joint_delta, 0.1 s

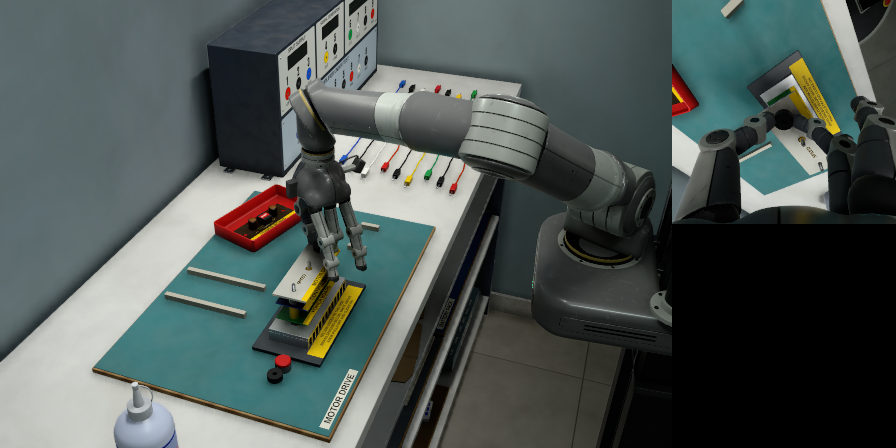R joints -62 55 -82 107 32 88 159, 568 59 152, 0 0 -100, -75 67 0, 20, tips 0 -23 175, 30 96 176, 0 20 177, -30 95 176. Torso joints 859. Base. Camera 207 1214 992, 23 -80 -55, -96 -27 -1

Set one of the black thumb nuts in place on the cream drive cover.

R498525481500511526572485t500514495i500500500m500479491r500500500 B500500500
